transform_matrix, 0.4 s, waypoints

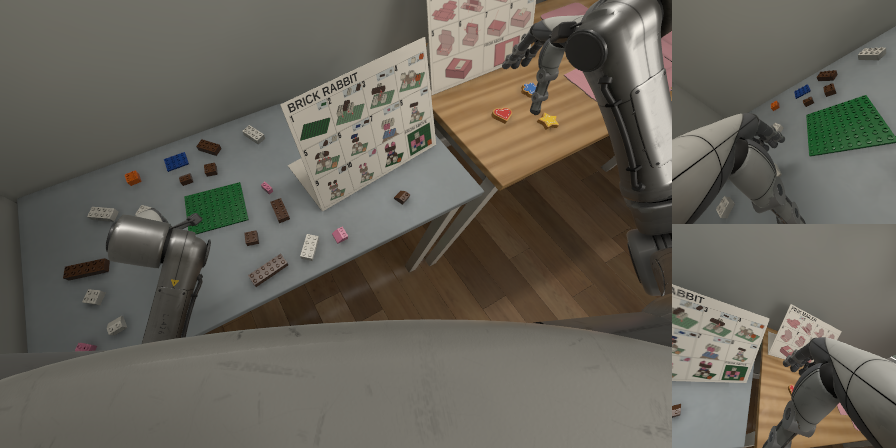R 588 -385 354, 0 1 -100, 100 -2 0, 104, tips 9 -10 133, 25 112 135, 7 113 135, -11 113 131. L 427 352 96, 0 0 -100, -77 -64 0, 104, tips 9 10 133, 25 -112 135, 6 -113 135, -11 -113 131. Base. Head -4 63. Camera 117 -8 757, 45 -3 -89, -6 -100 0
right matrix: 0.020 1.000 -0.001 0.588 1.000 -0.020 0.007 -0.385 0.007 -0.001 -1.000 0.354; gripper: 0.104; thumb: 0.009 -0.010 0.133; index: 0.025 0.112 0.135; middle: 0.007 0.113 0.135; ring: -0.011 0.113 0.131
left matrix: 0.639 -0.769 -0.003 0.427 -0.769 -0.639 0.000 0.352 -0.002 0.003 -1.000 0.096; gripper: 0.104; thumb: 0.009 0.010 0.133; index: 0.025 -0.112 0.135; middle: 0.006 -0.113 0.135; ring: -0.011 -0.113 0.131
base: 0.000 0.000 0.000
head: -0.063 1.104

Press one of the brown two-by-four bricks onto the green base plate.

right matrix: 0.020 1.000 -0.001 0.588 1.000 -0.020 0.004 -0.384 0.004 -0.001 -1.000 0.355
left matrix: 0.639 -0.769 -0.003 0.427 -0.769 -0.639 -0.003 0.353 0.001 0.004 -1.000 0.096
base: -0.025 -0.037 -0.107
